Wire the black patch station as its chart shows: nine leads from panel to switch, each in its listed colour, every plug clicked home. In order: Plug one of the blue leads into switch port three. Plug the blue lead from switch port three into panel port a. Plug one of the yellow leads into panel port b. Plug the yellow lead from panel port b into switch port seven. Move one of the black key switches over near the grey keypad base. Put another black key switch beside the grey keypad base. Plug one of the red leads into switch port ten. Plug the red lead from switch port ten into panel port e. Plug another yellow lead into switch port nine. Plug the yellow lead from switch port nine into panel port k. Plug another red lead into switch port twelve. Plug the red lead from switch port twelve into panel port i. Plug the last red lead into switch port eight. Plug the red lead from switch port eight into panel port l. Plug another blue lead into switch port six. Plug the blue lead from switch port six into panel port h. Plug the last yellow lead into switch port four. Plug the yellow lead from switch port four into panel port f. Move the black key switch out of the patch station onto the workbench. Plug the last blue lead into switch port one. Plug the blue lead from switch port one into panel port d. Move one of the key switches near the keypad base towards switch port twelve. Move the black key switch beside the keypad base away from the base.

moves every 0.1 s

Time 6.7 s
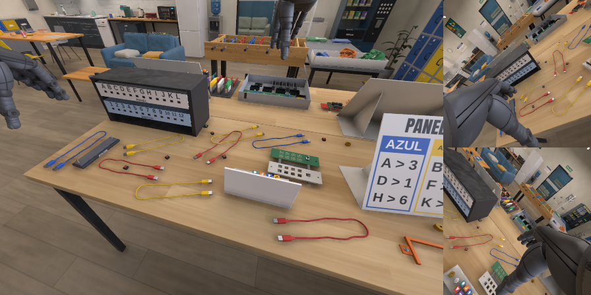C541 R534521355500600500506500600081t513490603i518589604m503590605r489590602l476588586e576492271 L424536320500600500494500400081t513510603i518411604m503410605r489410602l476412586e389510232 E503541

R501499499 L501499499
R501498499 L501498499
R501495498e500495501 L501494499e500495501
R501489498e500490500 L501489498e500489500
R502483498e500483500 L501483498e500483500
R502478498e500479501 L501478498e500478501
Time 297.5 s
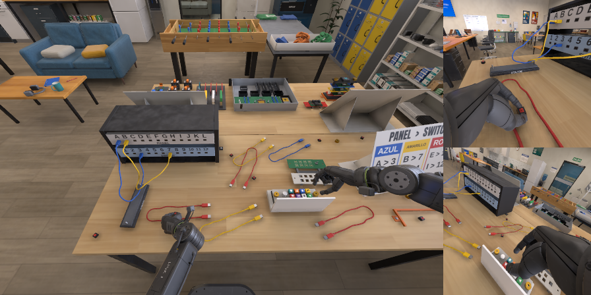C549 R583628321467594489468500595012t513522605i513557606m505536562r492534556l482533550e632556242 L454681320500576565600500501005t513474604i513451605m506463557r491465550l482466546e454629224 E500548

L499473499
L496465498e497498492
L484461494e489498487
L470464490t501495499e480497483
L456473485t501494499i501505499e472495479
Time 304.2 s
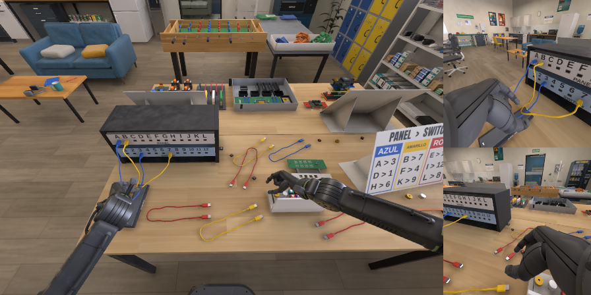C549 R547642330436577500501500600017t513518605i513560606m505537563r492534556l482533550e623582256 L423642331522576560594500465018t512482605i512439605m506464563r492466556l482467550e410617225 E500548

B500496500
B501486501
B502472502
B502459503
B502451503
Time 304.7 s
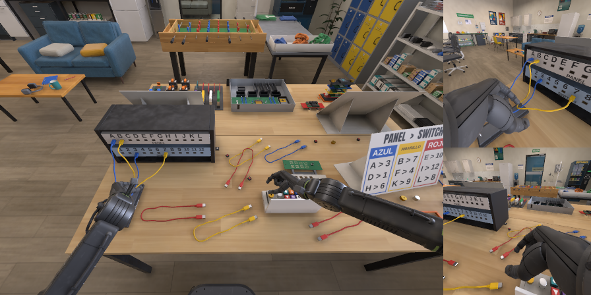C549 R548642330436577500501500600017t513518605i513560606m505537563r492534556l482533550e626582256 L425643331523576560594500465018t512482605i512439605m506464563r492466556l482467550e413617225 E500548

B503449503
B503453502
B502461502
B501473502
B501488501
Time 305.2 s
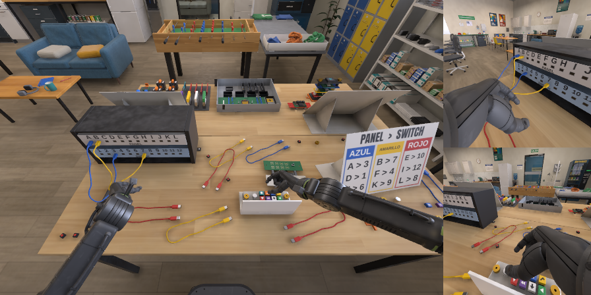C549 R545643330436577500501500600017t513518605i513560606m505537563r492534556l482533550e621582256 L422642331522577560594501465019t512482605i512439605m506464563r492466556l482467550e407617225 E500548

hold
hold
hold
hold
R504500499
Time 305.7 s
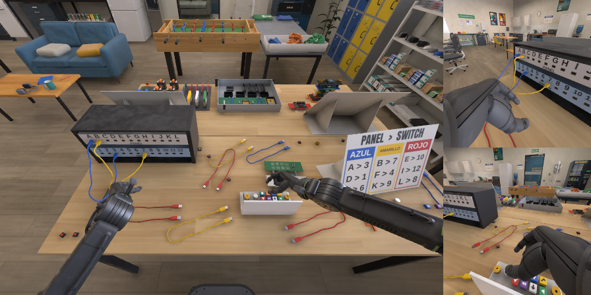C549 R547642330436577500501500600017t513518605i513560606m505537563r492534556l482533550e624582256 L424643331523576560594500465018t512482605i512439605m506464563r492466556l482467550e411617225 E500548

hold
hold
hold
R489498497
R479496496500500499500
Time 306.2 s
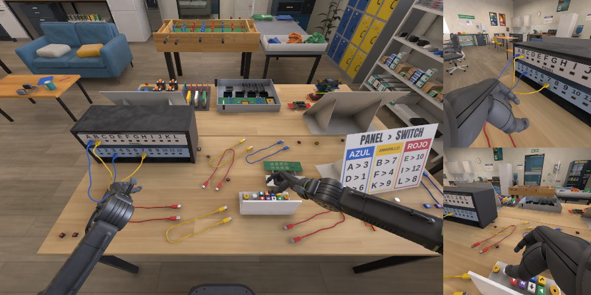C549 R546642330436577500501500600017t513518605i513560606m505537563r492534556l482533550e623583256 L423642331522576560594500465018t512482605i512439605m506464563r492466556l482467550e410617225 E500548

R467495494501499498500
R457493492501499498500
R446494490500499497500
R437495488500499497500
R430496487500498497500e459540522
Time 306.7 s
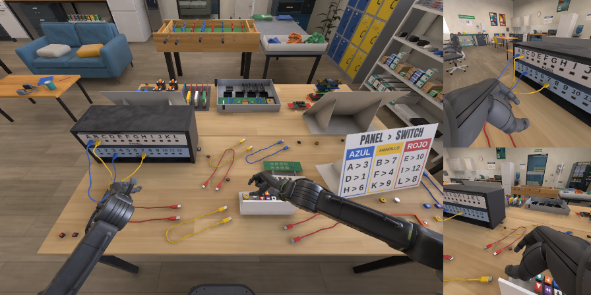C549 R526640327439579499499500600017t513518605i513560606m505537563r492534556l482533550e615595261 L423642331522577560594500465018t512482605i512439605m506464563r492466556l482467550e410617225 E500548

R428498487500498497500e452539524
R427498487500498497500e446537525
R427501487501498496500e441535523
R428507487501498497500e437532518
R431516487501498497500e436528513
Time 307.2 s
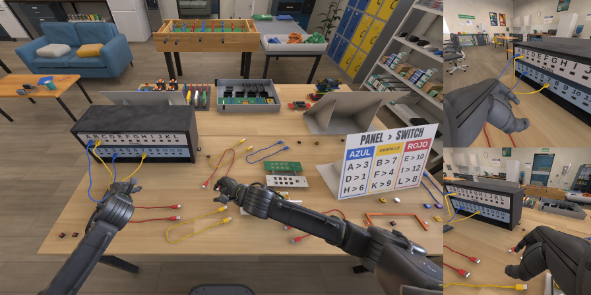C549 R495641322443582498496500600017t513518605i513560606m505537563r492534556l482533550e591611271 L423642331522577560594500465018t512482605i512439605m506464563r492466556l482467550e410617225 E500548

R437528488500499497500e440524505
R445539489500499497500
R457546491500499498500
R467549493
R476545494501499499500
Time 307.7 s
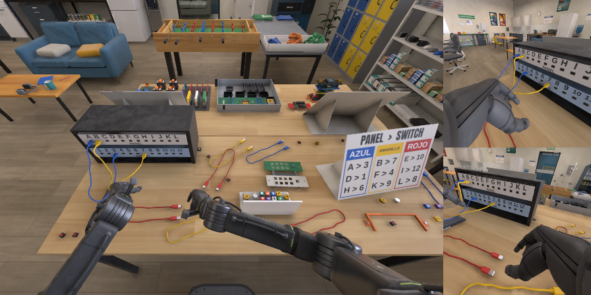C549 R472658318446584497495500600017t513518605i513560606m505537563r492534556l482533550e568620270 L424642331522577560594500465018t512482605i512439605m506464563r492466556l482467550e410617225 E500548

R482540495e475507493
R486532496
R490525497500500499500
R494515498
hold
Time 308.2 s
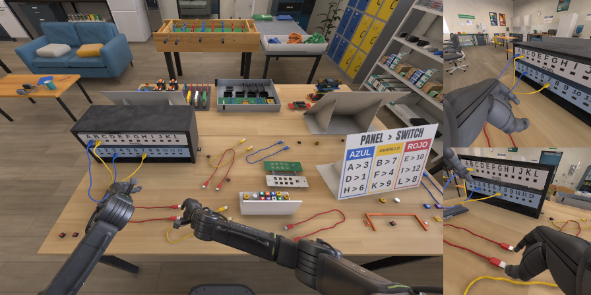C549 R465671317447585497494500600017t513518605i513560606m505537563r492534556l482533550e559622268 L424642331522576560594500465018t512482605i512439605m506464563r492466556l482467550e410617225 E500548

hold
hold
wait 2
R502499499
R503499499
hold
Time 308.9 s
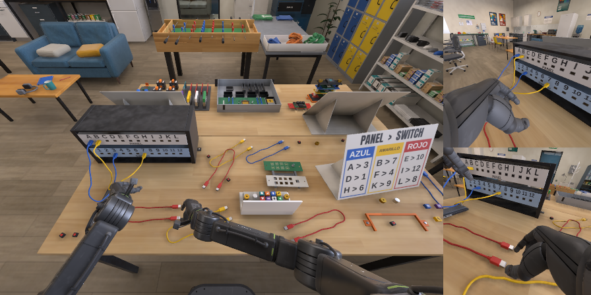C549 R465672317448585497494500600017t513518605i513560606m505537563r492534556l482533550e559623267 L424642331522576560594500465018t512482605i512439605m506464563r492466556l482467550e410617225 E500548

hold
hold
hold
R493506499
R485513499
R479519498
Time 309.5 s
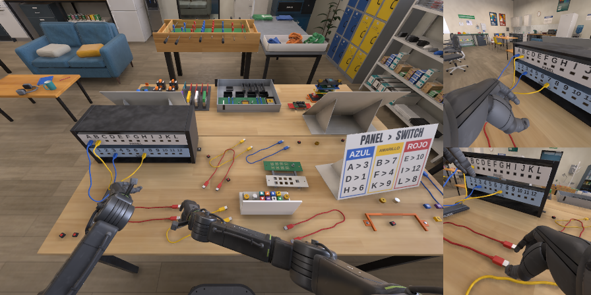C549 R462675317448585497494500600017t513518605i513560606m505537563r492534556l482533550e556623267 L423642331522577560594500465018t512482605i512439605m506464563r492466556l482467550e410617225 E500548

R479521498
R485520498
R492516499
R498510499
R500504499
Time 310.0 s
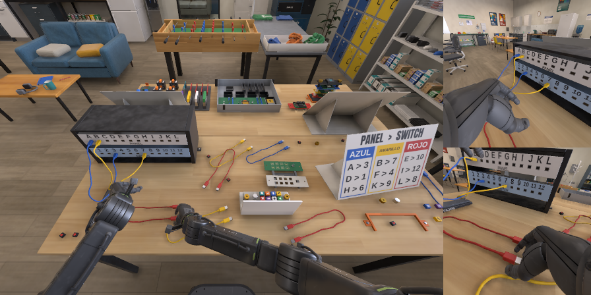C549 R457682317447585497494500600017t513518605i513560606m505537563r492534556l482533550e548623265 L424642331522576560594500465018t512482605i512439605m506464563r492466556l482467550e411617225 E500548

hold
Rt500504500i500495500
Rt500507500i500492500
hold
Rt500505500i501492500
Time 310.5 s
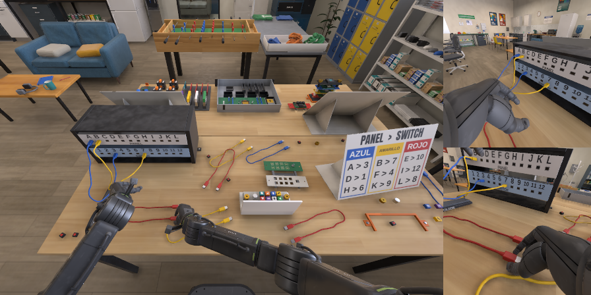C549 R457682316448585497494500600008t513525605i513553606m505537563r492534556l482533550e547623265 L424642331522576560594500465018t512482605i512439605m506464563r492466556l482467550e411617225 E500548

Rt500505500i501492500
Rt500505500i501492500
Rt500503499i501494498
Rt501509497i502488495m500500498r500500498l500500499
Rt502516494i503484493m500500497l500500498
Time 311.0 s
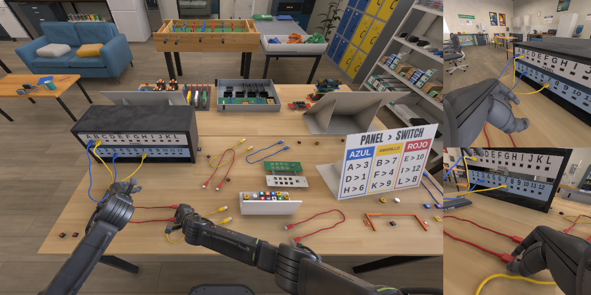C549 R457682316448585497494500600004t513525605i514547606m505537561r492534555l482533549e547623265 L424642331522576560594500465018t512482605i512439605m506464563r492466556l482467550e410617225 E500548

Rt502520493i503484492r500500497l501500498
Rt502519493m500500497l501500498
Rt502517494m500500497r500500498l501500498
Rt503516494r500500498l500500498
Rt505516495m500500497r500500498l500500498
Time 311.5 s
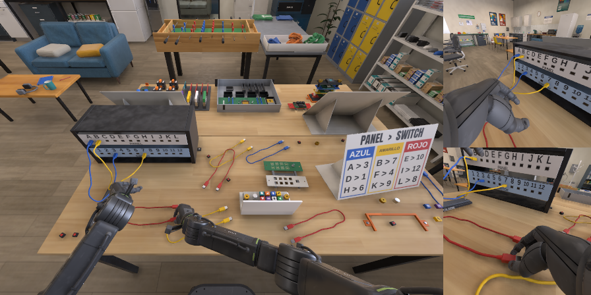C549 R457682316448585497494500600002t511528604i517548606m505537557r492534551l483533546e547623265 L424642331522576560594500465018t512482605i512439605m506464563r492466556l482467550e410617225 E500548

hold
Rm500500498r500500498l500500498
Rt505516494m500500498r500500498
hold
L502500499500501500500t500499500i500501500
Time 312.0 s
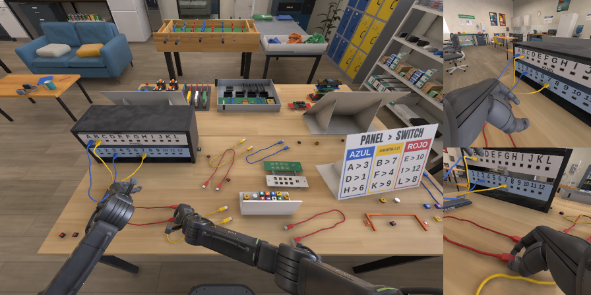C549 R457682316448585497494500600003t513527604i517548606m506537554r492534549l482533544e547623265 L424642331522576560594500465018t512482605i512439605m506464563r492466556l482467550e410617225 E500548

R501497499m500501499r499501499l500501499 L504504498501506500500
R501493499 L506509498501511499500
R502487499e507498506 L508514498502517499500
R503482499t505516495r500501499l500501499 L510517498502521499500
R503476499 L512521498502525498500
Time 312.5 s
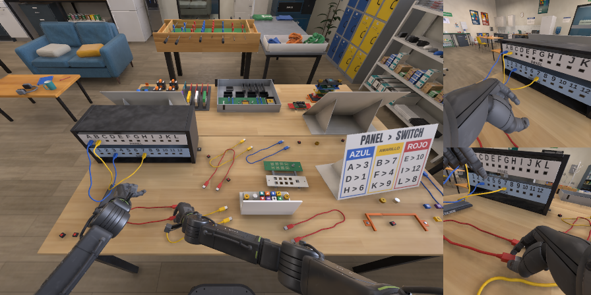C549 R457678316448585497494500600003t514527604i517548606m505538553r491535548l482535543e549623267 L427648331536575556584500446017t512482605i513440605m506464563r492466556l482467550e406614223 E500548

R505472500 L513524498503529498500
R515474500 L514526498503531497500
R526480500 L515527498503533497500
R537484499e539498502 L516526498502533497500
R543485499e544496502 L515526498502532497500
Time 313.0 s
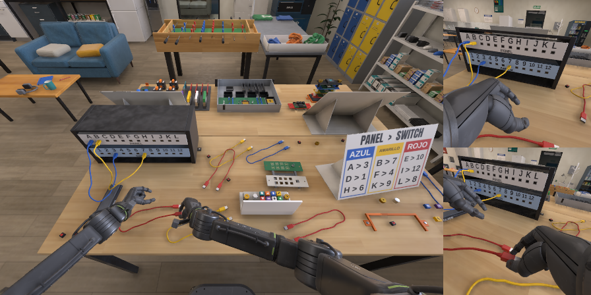C549 R467668317448585497494500600003t515527604i517548606m505538553r492535547l482535543e560622268 L435660330561571535550500413017t512482605i513440605m506464563r492466556l482467550e394604228 E500548

R544485499t504517494r500501500 L513524498501530497500
R542486499 L511522499501527497500
R538488499 L508519499501524497500
R533489499 L507516499501520498500
R528491499 L506513499500518498500
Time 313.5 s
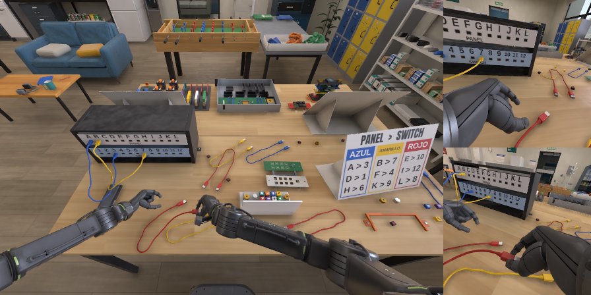C549 R483662316448585497494500600004t516527604i517548606m505538553r492536547l482535542e577620267 L440669329573567511515500401017t512482605i513440605m506464563r492466556l482467550e387594248 E500548

R522493499 L506511499500515499500
R514496499 L504507499500511500500
R507497499
hold
hold
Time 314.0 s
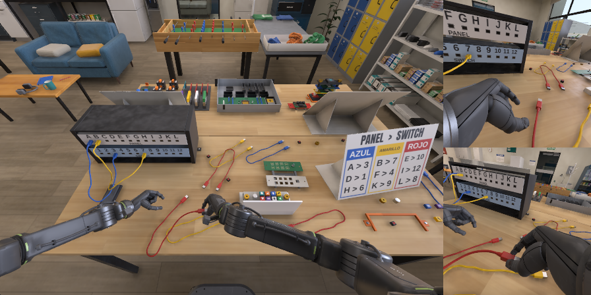C549 R488661316448585497494500600004t516527604i517548606m505538553r492536547l482535542e582618266 L441672328574567502502500400017t512482605i513440605m506464563r492466556l482467550e388591256 E500548

hold
hold
hold
L502499499
L503499499
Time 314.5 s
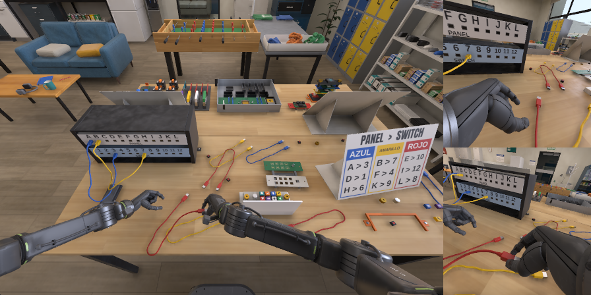C549 R488661316448585497494500600004t516527604i517548606m505538553r492536547l482535542e582618266 L441672328574567502503500400017t512482605i513440605m506464563r492466556l482467550e388591256 E500548

hold
hold
hold
R501500507500505501500e496500503 L507495500500497500500
R501500515500510501500 L513491500500494500500
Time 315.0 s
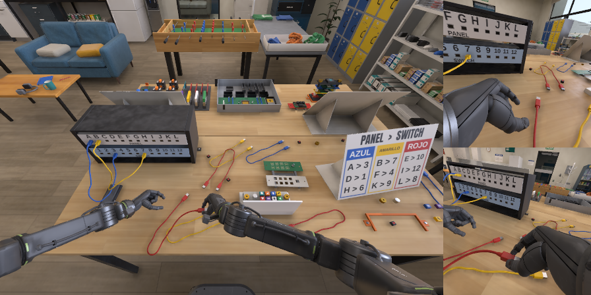C549 R487661318447585498497500600004t516527604i517548606m505538553r492536547l482535542e582618266 L442671329574567503504500400017t512482605i513440605m506464563r492466556l482467550e388592256 E500548

R501499525500517500500 L519491500500488499500
R501499530500521500500 L521494499500482500500
R501499532500522500500 L522497498500476500500
R501499530501521500500 L519499497500471500500e548559435
R501499526501518500500 L515501496500467500500e566561434
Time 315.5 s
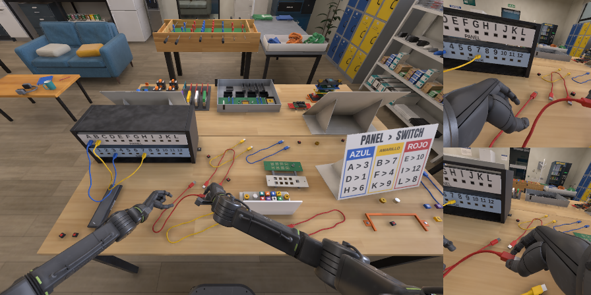C549 R488661331449585514526500597004t516527604i517548606m505538553r492536547l482535542e572621266 L452669329570567525534500406017t512482605i513440605m506464563r492466556l482467550e396606239 E500548

R501499521501515500500 L511503497500465500500e581556440
R501500513500510500500 L508504497500466501500e589546451
L507505497500469501500
L507504497500474501500
L507504498500478500500e570515485
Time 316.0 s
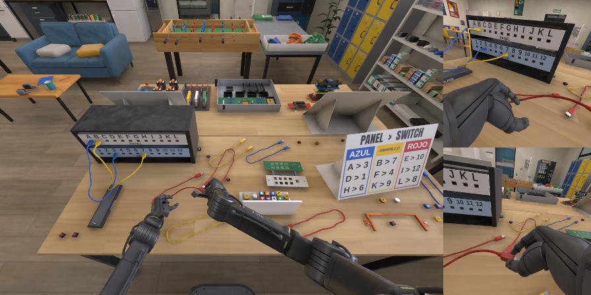C549 R487661336451585519537500593004t516527604i517548606m505538553r492536547l482535542e566622267 L454671329552567553572499431017t512482605i513440605m506464563r492466556l482467550e430625219 E500548

L506502499501482500500e553508492
R500499499 L506502499501486500500e540504497
Le525502499
hold
hold
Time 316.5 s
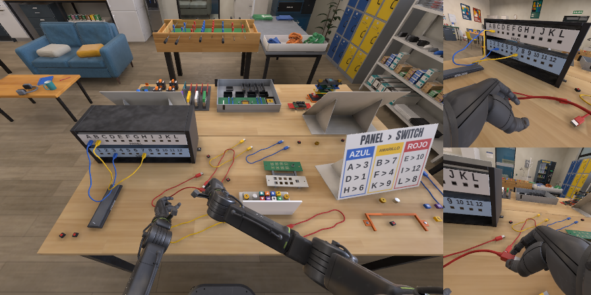C549 R487661336451585519537500593004t516527604i517548606m505538553r492536547l482535542e566622267 L455672329543567561582500443017t512482605i513440605m506464563r492466556l482467550e446627216 E500548

hold
L496495504500498500500e495501505
L492492509500496500500e489502510
L486492515500493500500e487503516
L482494520500491500500e488503521
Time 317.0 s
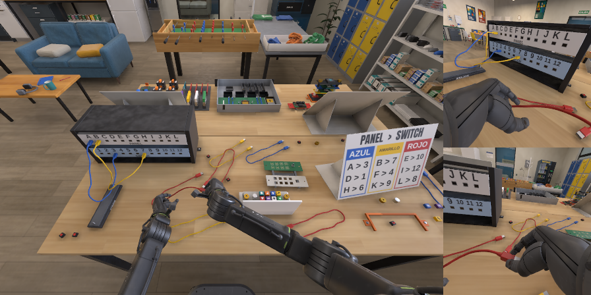C549 R487661336451585519537500593004t516527604i517548606m505538553r492536547l482535542e566622267 L451670333539567563585500447017t512482605i513440605m506464563r492466556l482467550e443627219 E500548

L480498522500490500500e490503524
L481501521500491500500e490502524
L485505516500493500500e493502521
L489506512500494500500e495501516
L494504506
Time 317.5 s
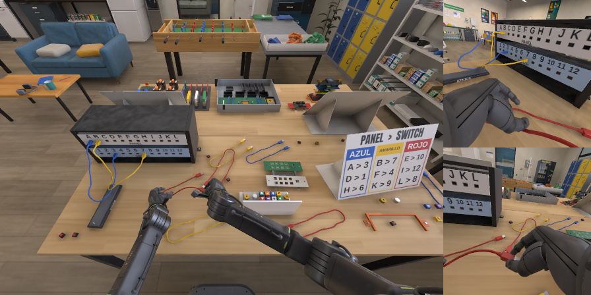C549 R487661336451585519537500593004t516527604i517548606m505538553r492536547l482535542e566622267 L444671341532567567591499458017t512482605i513440605m506464563r492466556l482467550e440628228 E500548

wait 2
L500500499
hold
R500499498500499500500 L501499500
R500499491500495500500 L504497502500504501500e488498504
R501499483500489500500 L507495504500508501500e480497506
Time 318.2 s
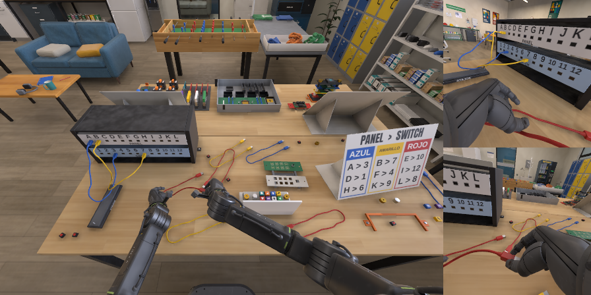C549 R487661336450585518535500594004t516527604i517548606m505538553r492536547l482535542e567622267 L444671342532567567590500457017t512482605i513440605m506464563r492466556l482467550e439628230 E500548

R501500474500483500500 L511494506500514500500e472495509
R501500468501479500500 L515494508500518500500e468493513
R501500466500478500500 L520494511500523500500
R502499467500479500500e528491501 L523496513500527500500
R501499472500482500500e523491503 L524498515500529500500
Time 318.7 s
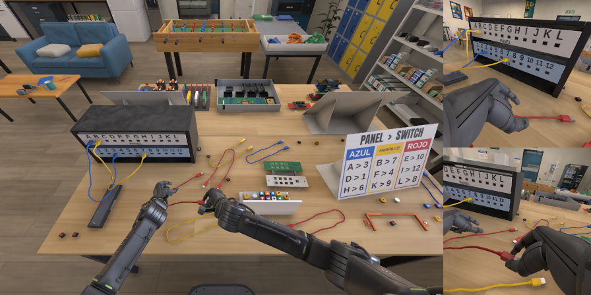C549 R487661323447585504507500600004t517527604i517548606m505538553r492536547l482535542e578620266 L452669346549567556575500434017t512482605i513440605m506464563r492466556l482467550e425625236 E500548

R501500478500486500500e518492504 L524499515500530499500
R500500486499491500500e510494503 L522500514500528499500
L520501513500526500500
L517502511500522500500
L515503509500519500500
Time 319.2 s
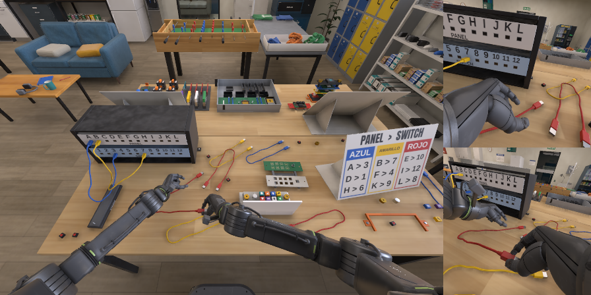C549 R487661316448585496494500600004t517527604i517548606m505538553r492536547l482535542e582618266 L462670352567567532543500410017t512482605i513440605m506464563r492466556l482467550e411616254 E500548

L512504507500515500500
L509504505500512500500
R501499499 L505502503
hold
hold
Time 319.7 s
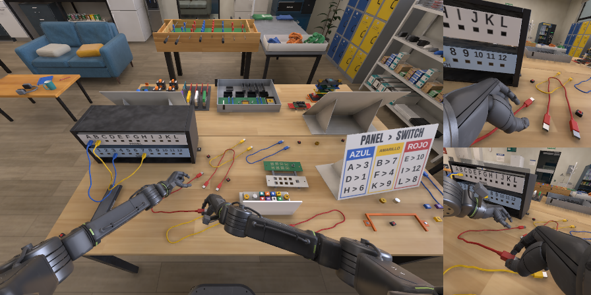C549 R487661316448585496494501600004t517527604i517548606m505538553r492536547l482535542e582618266 L466672354571567521528500404017t512482605i513440605m506464563r492466556l482467550e408610264 E500548

hold
L499491502500497500500
L498483505500494500500
L496474508500490500500
L495467511500487500500
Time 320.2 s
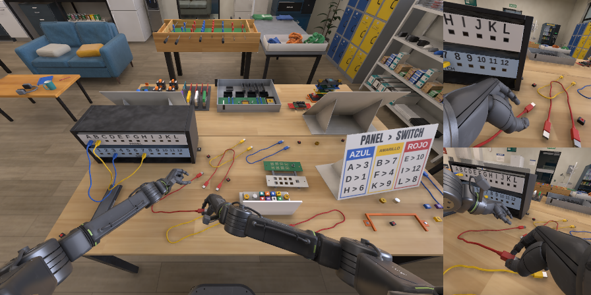C549 R487661316448585496494501600004t517527604i517548606m505538553r492536547l482535542e582618266 L465667356570567525534500406017t512482605i513440605m506464563r492466556l482467550e408610262 E500548

L494461513500484500500e502505493
L493457515500483500500
L492457515500483500500
L493460514501484500500
L494466511501486500500
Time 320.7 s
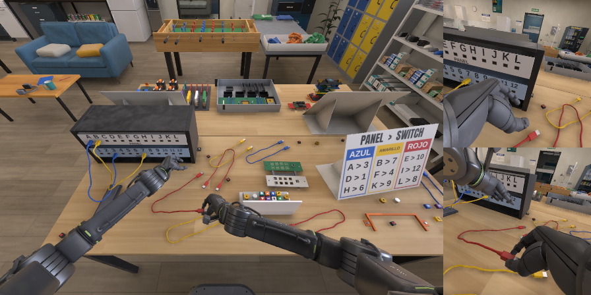C549 R487661316448585496494501600004t517527604i517548606m505538553r492536547l482535542e582618266 L461650363562567541556499417017t512482605i513440605m506464563r492466556l482467550e409612261 E500548

L496471509501488500500
L498481505
hold
L500497500500499500500
hold
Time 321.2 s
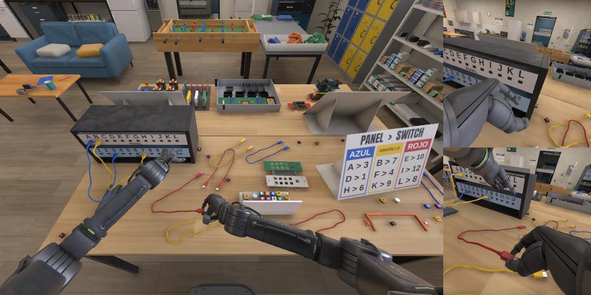C549 R487661316448585496494501600004t517527604i517548606m505538553r492536547l482535542e582618266 L460642366557567548564500423017t512482605i513440605m506464563r492466556l482467550e411613262 E500548

hold
hold
R498499500 B499499499
R496499500501499501500 B498497498
R496499500 B498497497
hold
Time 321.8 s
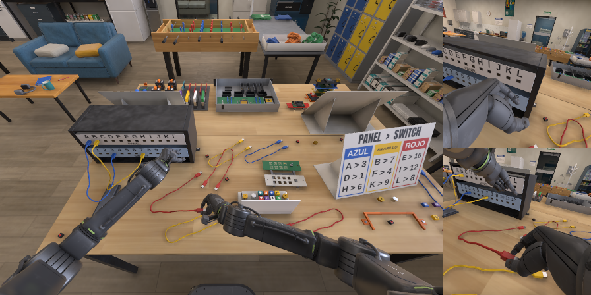C549 R486661317447585497493500600004t517527604i517548606m505538553r492536547l482535542e581618267 L460642366557567548564500423017t512482605i513440605m506464563r492466556l482467550e411613262 E500548

R500500500500500500500
R499500500
hold
hold
hold
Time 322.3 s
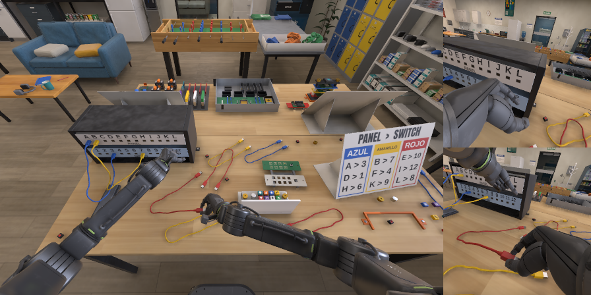C549 R486661317447585496493500600004t517527604i517548606m505538553r492536547l482535542e581618267 L460642366557567548564500423017t512482605i513440605m506464563r492466556l482467550e411613262 E500548

hold
R501499499 L501500499
Re501503502 L500504499e501504501
Re501507503 L500508499e501509501
Re502511504 L500512499e500513501
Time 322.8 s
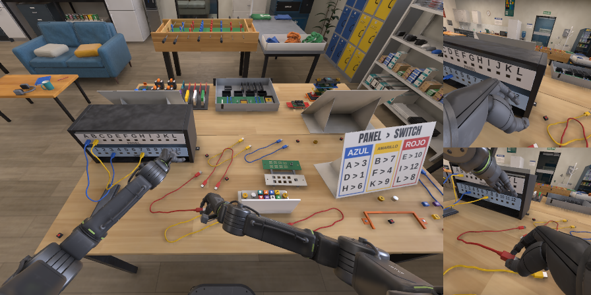C549 R486659317447585496493500600004t517527604i517548606m505538553r492536547l482535542e581617267 L460642366557567548564500423017t512482605i513440605m506464563r492466556l482467550e411613262 E500548

R500498499e502513506 L501515499e500517501
Re503516507 L501518499e500520501
Re503518507 L501521499e500522501
Rt501518494e502519507 L501523499e500524501
Re502519508 L500523499e500524501
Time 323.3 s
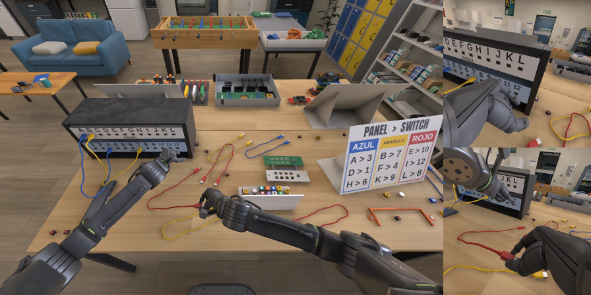C549 R486650317447585497493500600003t517527604i517548606m505538553r492536547l482535542e582615269 L460642366557567548564500423017t512482605i513440605m506464563r492466556l482467550e411612262 E500548

R501499499e502519508 L500523499e501525501
Re501518508 L500522499e500523501
Re501517507 L501520499e501521501
R500500499e500514507 L501517499e500518501
Re500512505 L501513499e501515501
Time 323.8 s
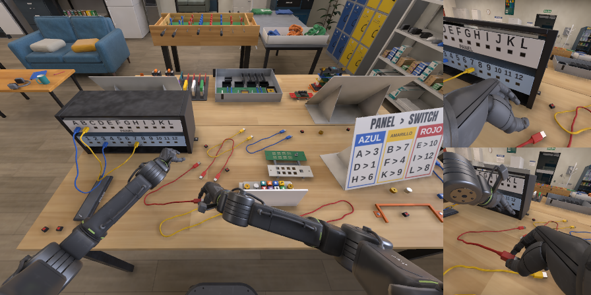C549 R486640317447585497493500600003t517527605i517548606m505538553r492536547l482535542e583613273 L460642366557567548564500423017t512482605i513440605m506464563r492466556l482467550e411612262 E500548

L501509499e500510501
L500505499e501506501
hold
hold
hold
R507496494 L504504495500499500500
